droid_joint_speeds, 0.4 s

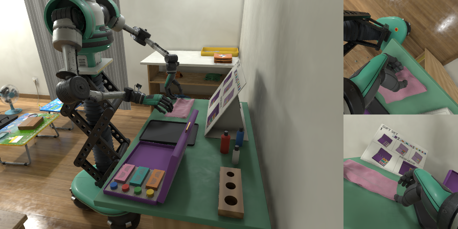R joints 10 40 -69 107 -56 -65 114, 400 -102 839, 60 11 -79, 79 -21 57, 34, tips 15 22 124, 21 72 125, 4 71 125, -12 72 122, -28 74 109. L joints 51 42 -79 95 66 -65 -145, 450 114 837, 59 -34 -73, 75 -8 65, 35, tips 15 -22 124, 21 -71 125, 4 -71 125, -13 -71 122, -28 -74 110. Torso joints 367. Base. Camera 499 -1200 1358, -6 89 -45, 100 6 -2

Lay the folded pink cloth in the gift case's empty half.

[-0.04, 0.28, 0.05, 0.46, 0.28, 0.03, -0.24, 0.64, 0.000, 0.000, 0.000, 0.000, 0.000, 0.000, 0.000, 0.000, 0.000, 0.000, 0.000, 0.000, 0.000, 0.000, 0.000, 0.04, 0.18, 0.08, 0.23, 0.15, -0.15, 0.12, 0.64, 0.000, 0.000, 0.000, 0.000, 0.000, 0.000, 0.000, 0.000, 0.000, 0.000, 0.000, 0.000, 0.000, 0.000, 0.000, 0.000, 0.000, 0.000, 0.000]
